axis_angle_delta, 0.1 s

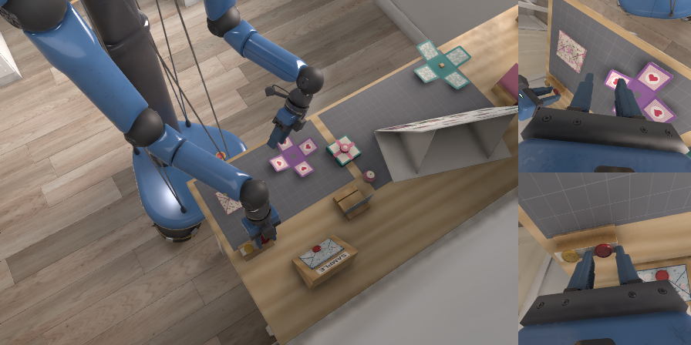R 588 -138 44, 30 -9 -95, 29 96 0, 36. L 420 101 101, -1 -53 -85, 3 85 -53, 37. Base. Camera 740 -375 1181, -25 31 -92, 75 67 2

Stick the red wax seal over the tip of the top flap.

right position: 0.0 0.0 0.0; gripper: 1.6
left position: 0.0 0.0 0.0
base: 0.0 0.0 0.0
